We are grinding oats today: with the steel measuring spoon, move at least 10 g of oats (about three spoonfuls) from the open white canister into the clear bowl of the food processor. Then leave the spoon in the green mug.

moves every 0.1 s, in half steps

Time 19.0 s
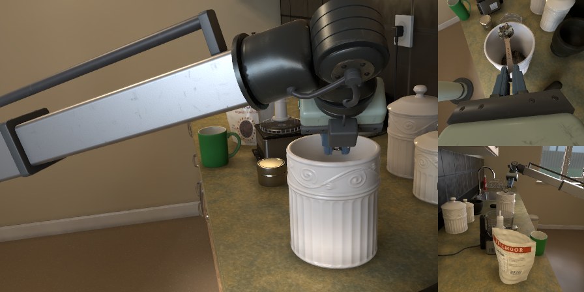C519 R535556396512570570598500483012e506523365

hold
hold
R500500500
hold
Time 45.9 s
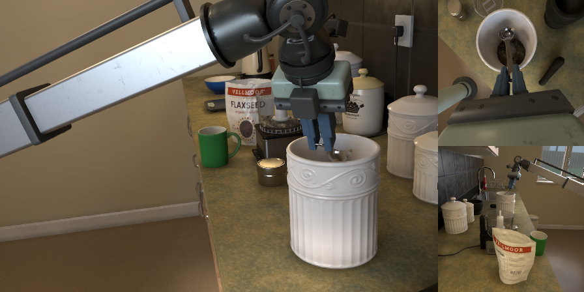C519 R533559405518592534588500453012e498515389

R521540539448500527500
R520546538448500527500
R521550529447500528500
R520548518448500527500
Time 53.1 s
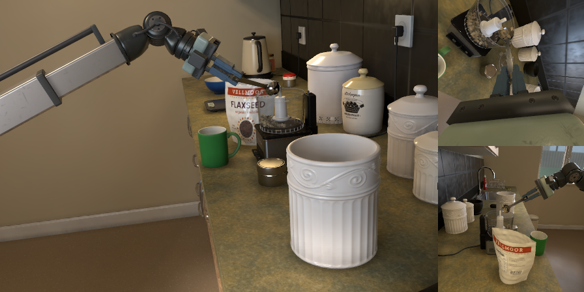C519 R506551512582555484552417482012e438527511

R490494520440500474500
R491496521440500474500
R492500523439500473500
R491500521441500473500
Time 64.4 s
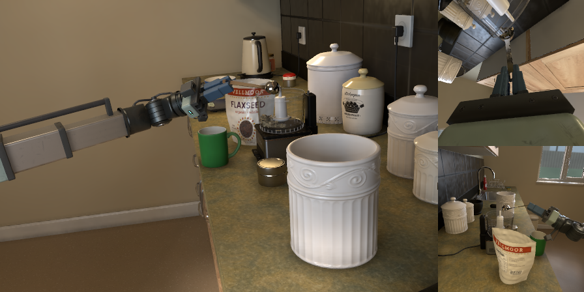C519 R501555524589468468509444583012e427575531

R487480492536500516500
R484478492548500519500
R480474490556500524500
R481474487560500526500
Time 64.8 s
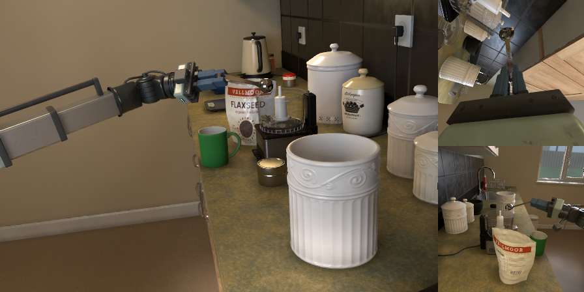C519 R498550522592492462518423561012e423560532

R480474482563500526500
R482478481564500528500
R483484483564500528500
R480490485563500529500
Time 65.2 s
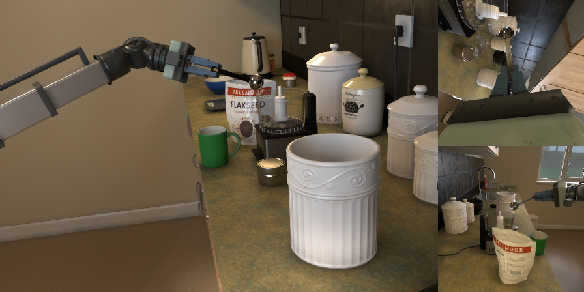C519 R494546518590527466536409521012e421538527

R476500487559504534500
R473512490554506540500
R468522493551506547500
R465530493548506549500
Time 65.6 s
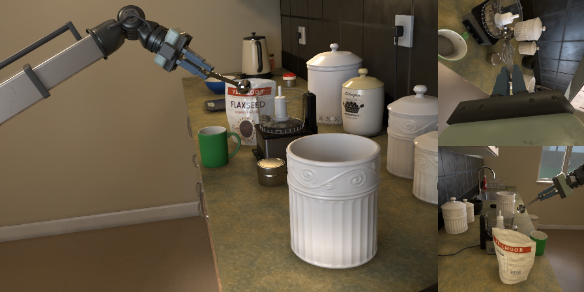C519 R488547516576562481560422484012e423522518

R467538494546506551500
R467540494544506552500
R467544492546506553500
R467548492544506552500
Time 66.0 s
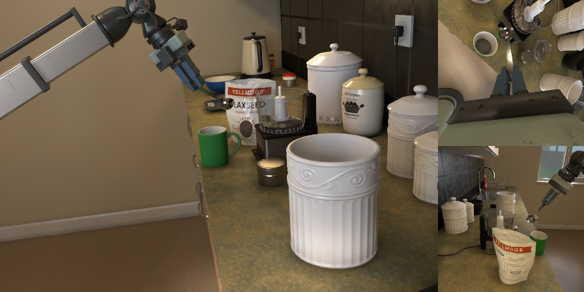C519 R480556515547588504582458460012e432516505

R473546493541504547500
R475540493535504542500
R481530494524504530500
R488522497516502518500
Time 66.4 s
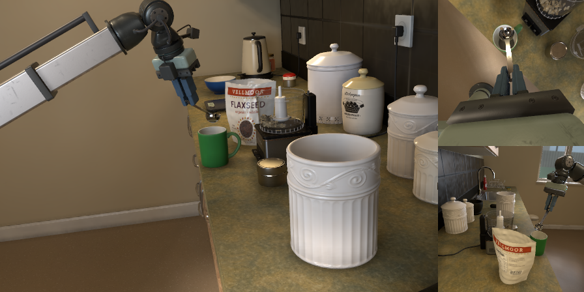C519 R475564513520594526587495452012e441520493

R494510499509500509500
R499504498
hold
hold
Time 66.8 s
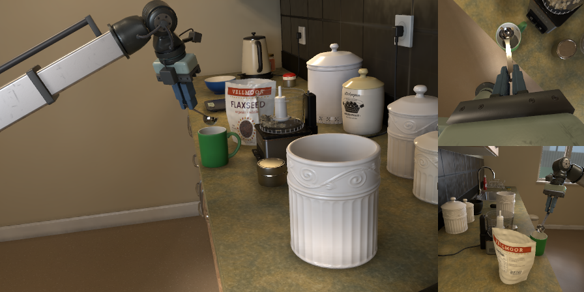C519 R474565513516594530588500452012e442521491

hold
hold
hold
hold
hold
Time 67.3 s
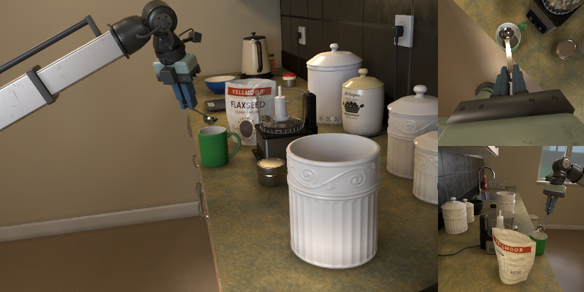C519 R474565513517594530588500452012e442521491

hold
hold
R506512508490500507500
R510524517479500512500
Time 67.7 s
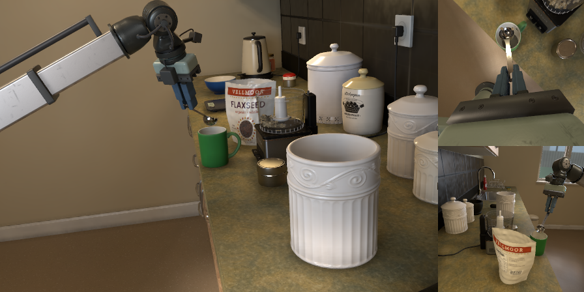C519 R475566514515595527588500452012e444521493

R517536527468500518500
R518540529462500520500
R520542532462500520500
R517536530467500519500
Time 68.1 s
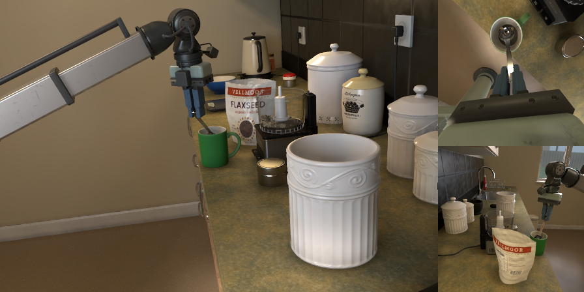C519 R478574519502600503588500452012e455525510

R512534523476500515500
R509528516484500509500
R505524511491500504500
R505520507492500503500
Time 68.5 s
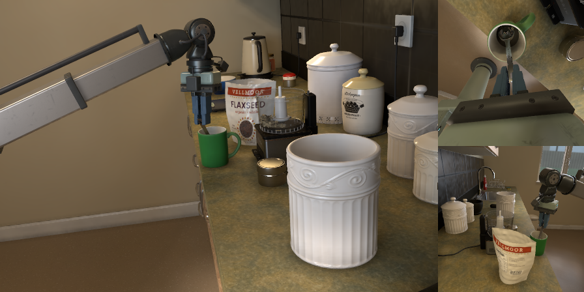C519 R481581523494599489588500452012e462531521

R502512503
hold
hold
hold
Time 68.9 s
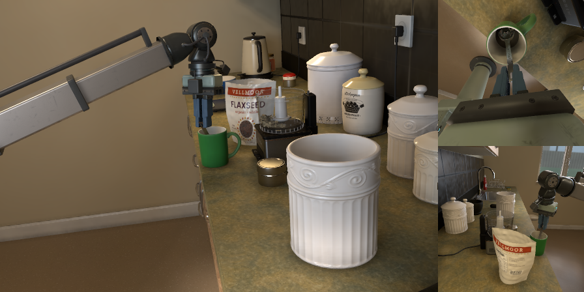C519 R481582524493599487588500452012e462533523

hold
hold
R500500500500500500522
hold
hold
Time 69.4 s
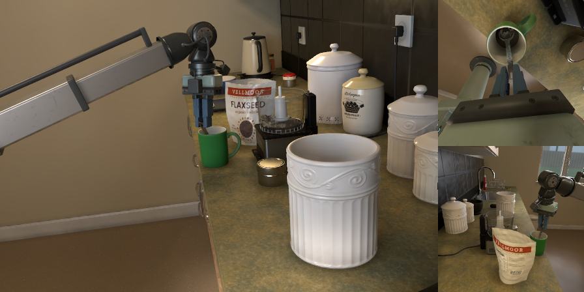C519 R481582524493599487588500452018e462533523

hold
hold
hold
R500496500502500499500
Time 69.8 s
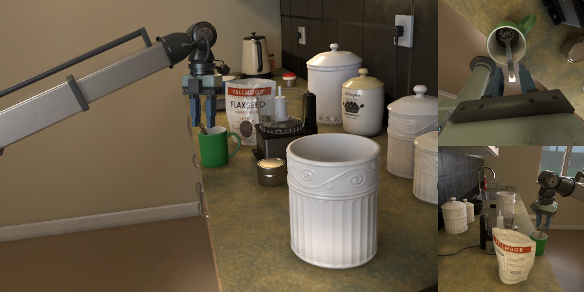C519 R481582524493599488588500452034e462532523

R499484498511500495500
R498470497522502489536
R496450491535502480500
R492434486545506473500
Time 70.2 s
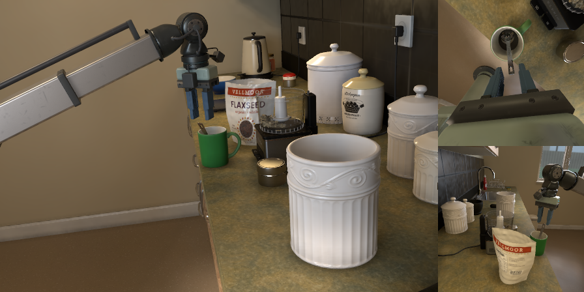C519 R480574523504600506587500451034e457527514

R487424475550514467500
R484426464550520464500
R482434461546522467500
R484444467537520473500
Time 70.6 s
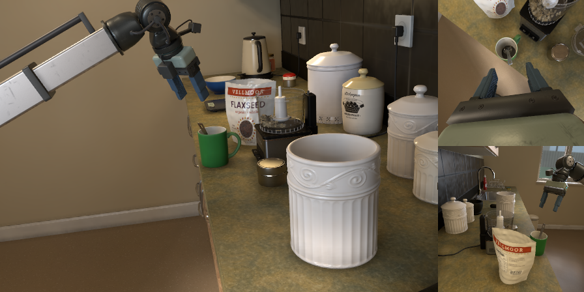C519 R477559516530588536579499438066e439519492

R491462477528514480500
R494474485518510487500
R498488494
R500496497502502499500
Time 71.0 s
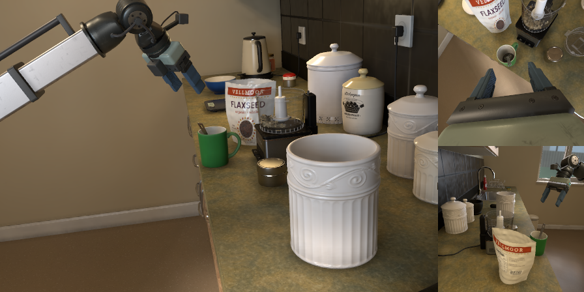C519 R476554513539581544575500434070e431518484

hold
hold
hold
hold
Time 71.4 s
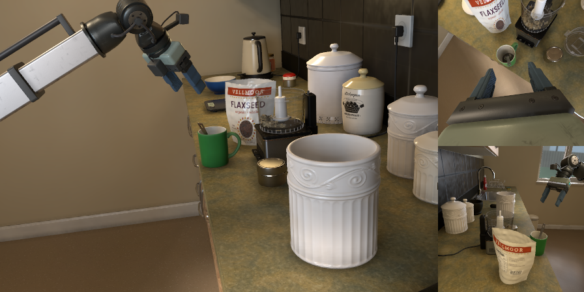C519 R476554513539581544575500433070e431519484

hold
hold
hold
hold
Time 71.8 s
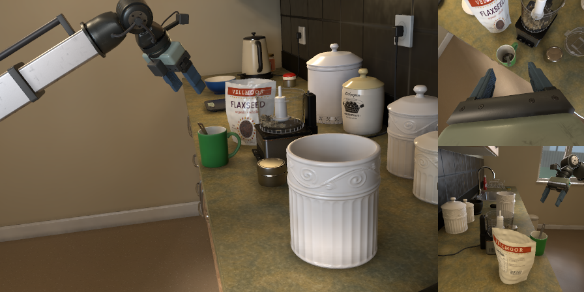C519 R476554513539581544575500434070e431519484

done
